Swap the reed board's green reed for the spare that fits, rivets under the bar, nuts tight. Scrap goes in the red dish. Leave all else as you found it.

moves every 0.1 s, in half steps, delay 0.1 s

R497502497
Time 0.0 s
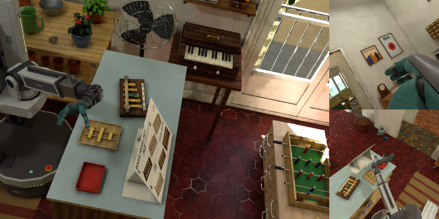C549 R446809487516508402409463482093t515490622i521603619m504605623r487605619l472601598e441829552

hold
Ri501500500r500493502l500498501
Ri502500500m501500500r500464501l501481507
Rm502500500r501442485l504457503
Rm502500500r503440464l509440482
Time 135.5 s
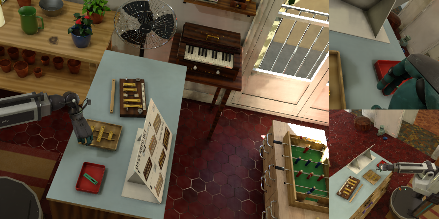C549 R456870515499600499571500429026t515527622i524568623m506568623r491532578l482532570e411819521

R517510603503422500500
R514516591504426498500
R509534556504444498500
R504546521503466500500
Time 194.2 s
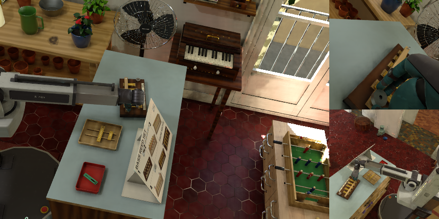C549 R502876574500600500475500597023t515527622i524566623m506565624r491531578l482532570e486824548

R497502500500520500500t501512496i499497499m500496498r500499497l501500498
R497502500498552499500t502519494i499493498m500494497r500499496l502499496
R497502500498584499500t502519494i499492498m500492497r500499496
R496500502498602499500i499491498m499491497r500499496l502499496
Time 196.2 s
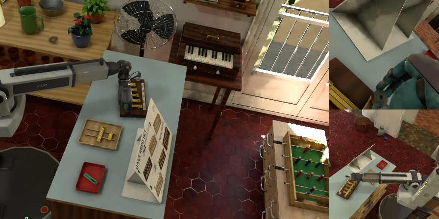C549 R502876574501600501502501400020t514530622i524565623m505564623r492528564l483531556e472824593

R499500502499526502500
R499500502
hold
Rt503514496i499493499m501494498
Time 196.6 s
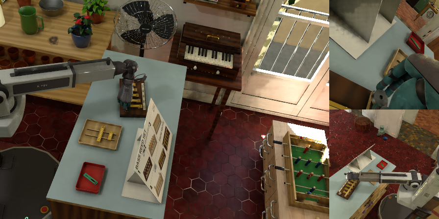C549 R502876574500600500491500400020t514530622i524565623m505564623r492528564l483531556e476824594

Rt501505499i500498500m500498500r500500499
R499500502500496500500t500499500i500501500m499500500r499500500
R499502502500492500500m499500500r499500500
R499502502500480500500i500501500m500501500r500500499
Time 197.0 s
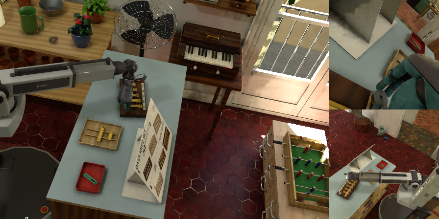C549 R502876574500600500494500400023t514528622i524566623m505565623r491528565l483531556e475824594

R499502502500448500500t501500500i500501500r501500500
R499502502498416499500t500497500i500503500m500503500
R496500502498398499500t500495500i500505500m501507499r500500503l500500502
R496500502501394498500t500495499i500504500m501506499r499501506l500499506
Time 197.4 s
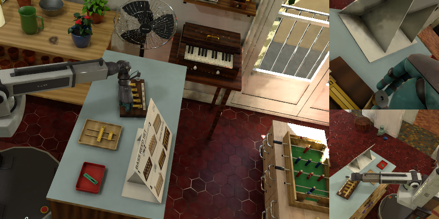C549 R502876574499600500544500410029t514525622i524569623m505569623r492528566l483531557e462824589

R494500501501394498500t501498500m501503500l500499508
R497502500501394498500l500500506
R496502502501394498500r500501503
R497502500501394498500t500501500r500501503l500501502
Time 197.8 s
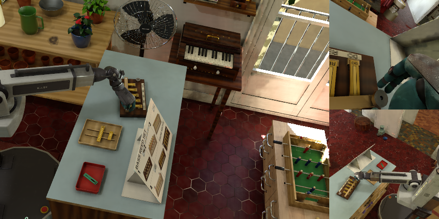C549 R502877574499600500594501466034t515523622i524572623m506572623r492530572l482531564e450823573

R497500500501394498500r500501503l500501502
R497500500503396497500r500501503l500501502
R499500502504396498500r500501503l500501506
R500500500503394500500
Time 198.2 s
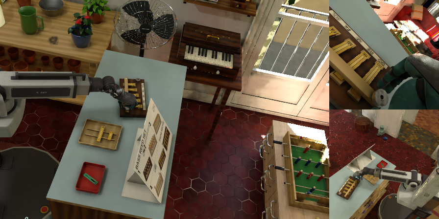C549 R501877574499600499592501540034t515523622i524572623m506572623r492531576l482532567e452823557

R502498501503394500500l500501502
R500498503503394500500l500501501
R499500502504394501500
R499500502503394503500
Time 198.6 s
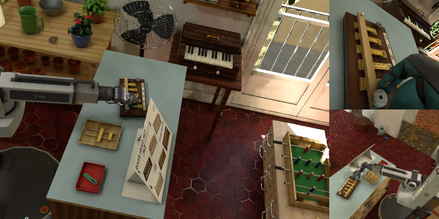C549 R502876574501600499539501592034t515523622i524572623m506572623r492531578l482533570e467823547

R499500502502392501500l500500501
R500500503502400501500
R500500503502436504500
R497500503500476503500
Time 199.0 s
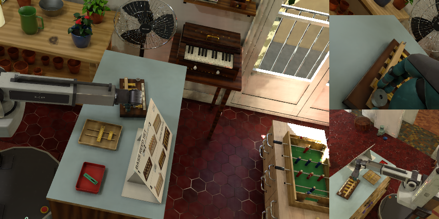C549 R502876574501600500475500597034t515523622i524572623m506572623r492531578l482532570e485824548

hold
hold
R499502502t500502500i500496500m500497500
Rt500505500i500493500m500494500
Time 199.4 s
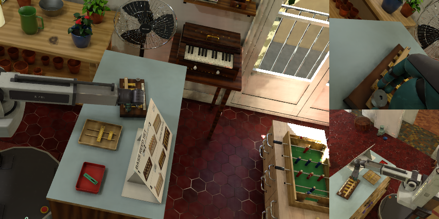C549 R502876574501600500474500597032t515524622i524571623m506571623r492531578l482532570e486824548

R499502502500502500500t500505500i500493500m500494500
R499500502500504500500t500505500i500493499m500494499
R499500502500506500500t500505500i500497500m500495500
R499500502500512500500t500504499i499495499m500497499
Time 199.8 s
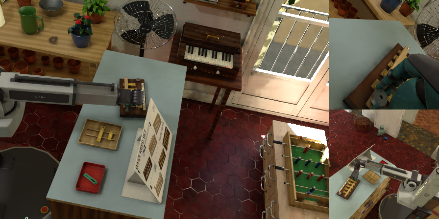C549 R502876574500600500476500597023t515528623i524566623m506565623r492531578l482532570e485824548

R499502502500524500500t501511496i498492498m500494497r500499497l501499498
R497502500500538500500t502513495i498490498m500493497r500499496l501499496
R497500500500568500500i499491498r500499496l502499496
R497500500498594499500t502513496r500499496l502500496
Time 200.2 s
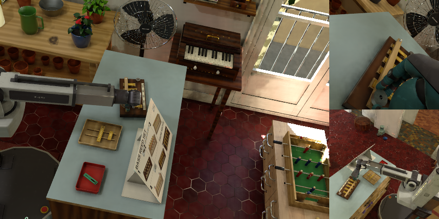C549 R502876574500600500506500600021t514529622i524565623m506564623r492530575l483531567e477824546

R496500502498606499500t503515495i498490498m499493497r500499496l502500496
R496500502498608499500t503516495i498489498m499492497r500499496l501499496
R496502502498610499500t503517494i498488497m500491496r500499496l500499496
R496502502500610497500m500492497r500499496l500499496
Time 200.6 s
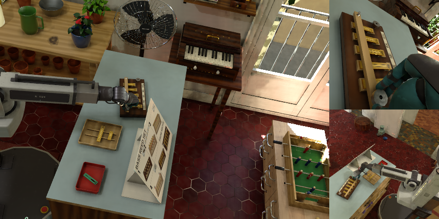C549 R502877574499600500574501567020t515529622i525565623m506564623r492529571l484530561e458823551

R496500502500608497500r500499496
R496500505497606497500r500499496l500500498
R496500505497606497500r500500496
R497500503497608497500
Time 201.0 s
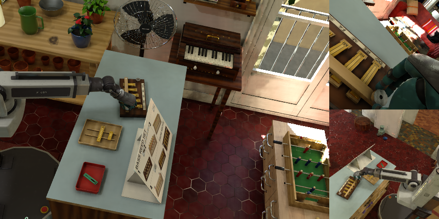C549 R502877574499600501600501497020t514529622i525564623m506564623r492528567l483530558e448823565

R497500503497610500500r500500497l501501499
R499500504497610500500
R499500504497610500500
R499500504497610500500
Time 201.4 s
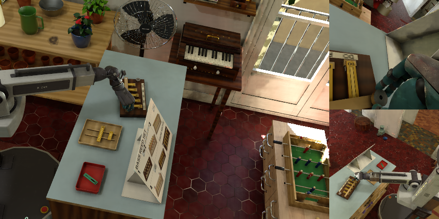C549 R502877574500600502568501427020t514529622i525564623m506564623r492528565l484531556e455824583

R499500504497610500500
R499500504496612502500t505518494r499501498
R499500504497612503500
R500500503499606502500
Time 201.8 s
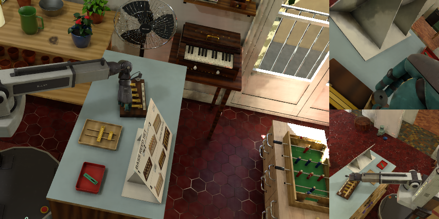C549 R501877574501600501495501400020t515529622i525564623m506564623r492529564l483531556e474824593

R500500503499570502500
hold
hold
hold
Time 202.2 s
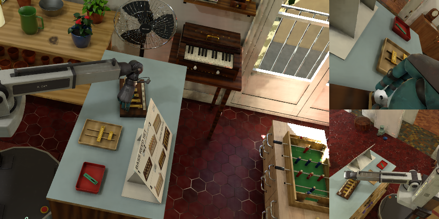C549 R502877574500600500465500406020t515529622i525564623m506564623r492529564l483531556e482825594

Rt502510497i498494499m500496498r500500499l500500501
Rt500501500i500499500m500499500r500500499l500500501
R500500503500502500500t500499500i500501500m500501500r499500500l501500500
R499500502r499500500l501500500
Rt501499500m500501500r500500499
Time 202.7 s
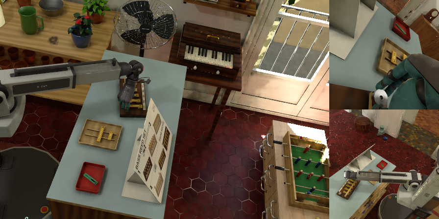C549 R502877574500600500465500406023t514528622i525566623m506566623r492529565l483531556e483824594

Ri500501500r500500499
Rt501496500i500504500m500504500
Rt500493500i500507500m500508500r500500504l500499505
Rt500495500i499506500m500506500r500502509l499500509
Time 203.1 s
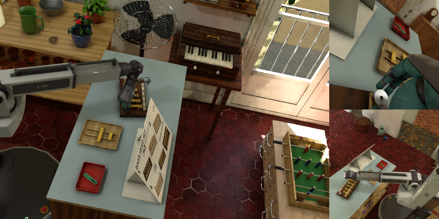C549 R502876574500600500465500407031t515524622i525570623m506570623r492529566l483531557e483824594

Rl500500508
Rr500501505l500501508
Rr500500504l500501506
Rr499501503l500502505
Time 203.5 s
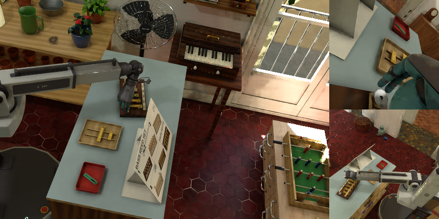C549 R502876574500600500465500407037t515521622i524573623m506573623r492530575l482531567e483824594

Rr499501503l500501502
R499492507500496500500l500501502
R500474516500486500500
R504470537500474500500
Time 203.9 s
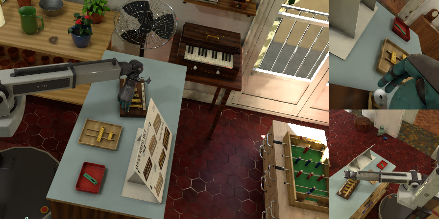C549 R502874575500600500468500405037t515521622i524573623m506573623r491531578l482532570e482822595

R509482569500462500500
R514496594500452500500
R515502605498444499500
R515502605500440500500
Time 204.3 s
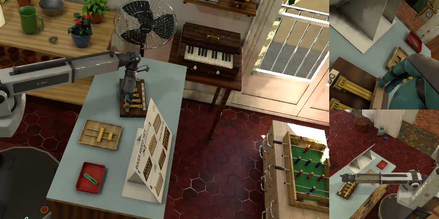C549 R505872592500600500501500400037t515521622i524573623m506573623r491531578l482532570e477821610

R517502606501438498500
R515502605501438498500
R514502607501438498500
R515502605501440498500
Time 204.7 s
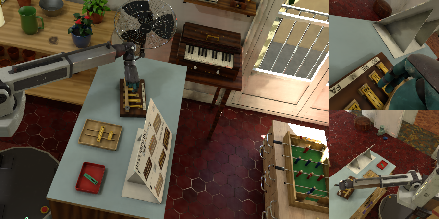C549 R509872614499600499544500410037t515521622i524573623m506573623r491531578l482532570e471821625

R515500605501444498500
R513508593501450498500
R508522563503462500500
R504528534503476500500
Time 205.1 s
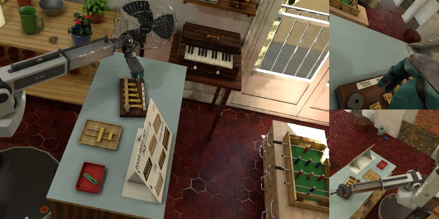C549 R512873632499600499572500431037t515521622i524573623m506573623r491531578l482532570e468822635

R500518513
R497508503501496498500
hold
hold
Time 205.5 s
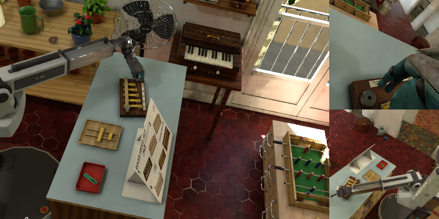C549 R512876634500600500576500435037t515521622i524573623m506573623r491531578l482532570e467824635

R505514509
R511526514
R508530512
R501526506
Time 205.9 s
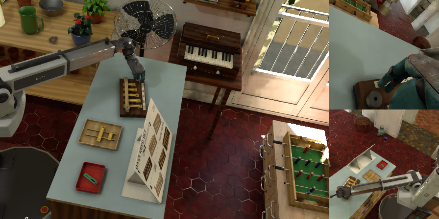C549 R514880635500600500576500435037t515521622i524573623m506573623r491531578l482532570e469828637

R497516503
R499508502
hold
R497502500
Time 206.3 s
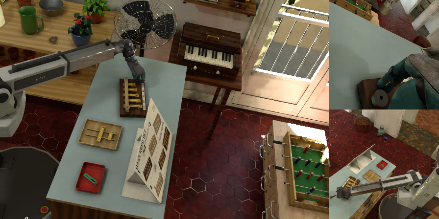C549 R514882635500600500576500435037t515521622i524573623m506573623r491531578l482532570e469830637

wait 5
Rt500504500i500494500m500496500
Rt500507500i500492500m500492500
Rt500510500i500492500m501490500
Rt500507500i500493499m501494500
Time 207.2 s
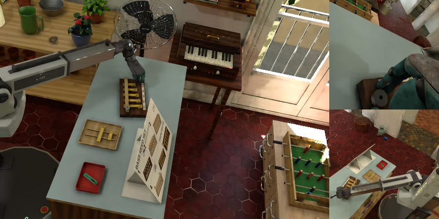C549 R514882635500600500576500435027t515526622i524567623m506568623r491531578l482532570e469830637

Rt500500499i500497500m500499500
Rt501504498i499495499m499497498r500500498
Rt501510497i499494499m499495498r501499496l501499497
Rt502513496i499493498m500495497l502499496
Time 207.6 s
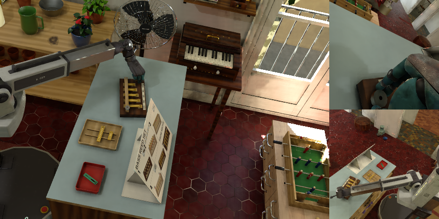C549 R514882635500600500576500435023t515527622i524564623m506564623r491531578l482532570e469830637

R499492502m500496498r500499496
R499472502500496500500t502513496i499492498m500495498r500499496l502500496
R497460503500480500500t501512497r500499496l501499496
R496460502500456500500r500499496l501499496
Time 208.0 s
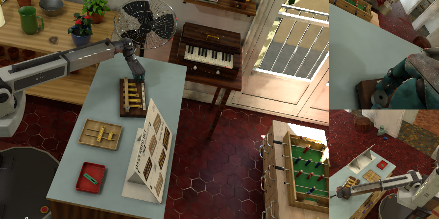C549 R514878635500600500578500437021t515528621i524565623m506564622r492530573l484531564e468825635

R490468500500434500500r500499496l500499496
R481480498500418500500m500495499r500499496
R474490497501412498500r500499496l500500498
R474496497501408498500r500499496l501501498
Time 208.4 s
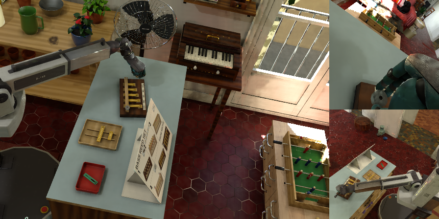C549 R512872635499600500598501481021t515528622i524564623m506564623r492529569l483530560e461821621

R477500497501408498500
R480502499503408500500r500500497l500501499
R480502499502408501500
R481502498502408501500
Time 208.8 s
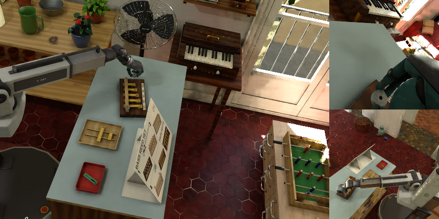C549 R507872634500600499589501546021t515528622i524564623m506564623r492528566l483531557e462820606

R481502498503408500500r500501497
R483504499503408500500
R482504501502408501500
R482502501502408501500
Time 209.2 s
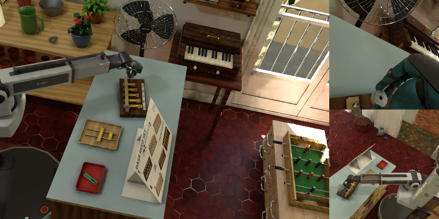C549 R504872634501600499542500591021t515528622i524564623m506564623r492529564l483531557e472821598

R480502499502408501500
R480504499500408503500
R480504499500408503500
R483502499500408503500
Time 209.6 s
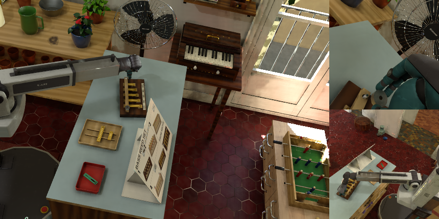C549 R500873633501600500478501598021t515528622i524564623m506564623r492529564l483531557e486821600

R483502499500414503500
R486502499499426502500
R489502501499450502500
R493502502499476502500
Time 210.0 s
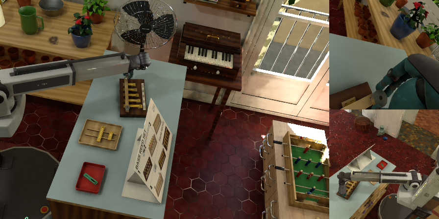C549 R497873633501600501429500570021t515528622i524564623m506564623r492529564l483531557e495821607

hold
hold
R497502503499500502500
R496504505t502513496
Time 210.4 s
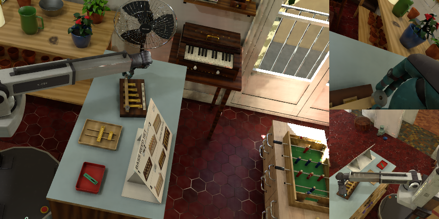C549 R497873633501600501425500566021t515528622i524564623m506564623r492529564l483531557e495822608

R497508503
R497510503
R499510502
R499510502
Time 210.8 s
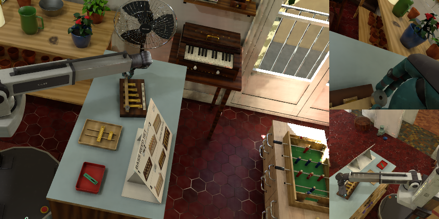C549 R497874633500600500425500566021t515528622i524564623m506564623r492529564l483531557e495823609

hold
hold
hold
R497504500500514500500t503517494i498489498m500492497
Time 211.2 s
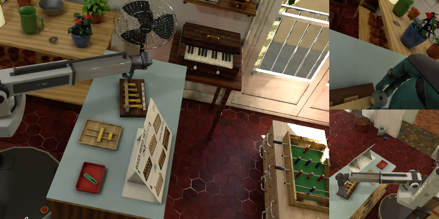C549 R497875633500600500425500566021t515528622i524564623m506564623r492529564l483531557e495824608

R498506499500532500500t503518494
R498504499500562500500
R498502499498590499500
R497502500498606499500
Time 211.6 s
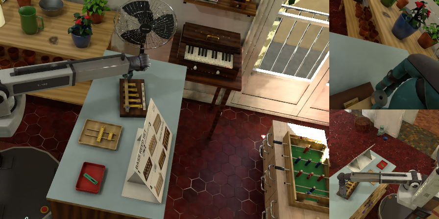C549 R497876633500600500449500586020t515529621i524564623m506564623r492529564l483531557e487824601

R497502500498610499500
R497502500501610498500
R496502499500608497500
R496502499500608497500
